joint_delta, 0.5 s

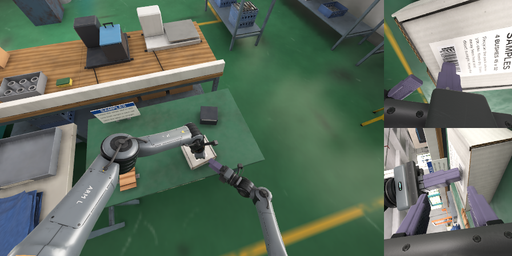R joints -13 6 7 78 -58 10 -107, 414 -108 906, 63 76 -16, -9 -13 -99, 60. L joints 68 -1 -113 57 -49 0 -120, 470 -63 879, -3 -23 -97, 100 -1 -3, 0. Torso joints 600. Base. Head 0 63. Camera 223 0 1714, 45 0 -89, 0 -100 0

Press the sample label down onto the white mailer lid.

R499500501501500500500500 L490498499516506481511501 B500500500 E500500
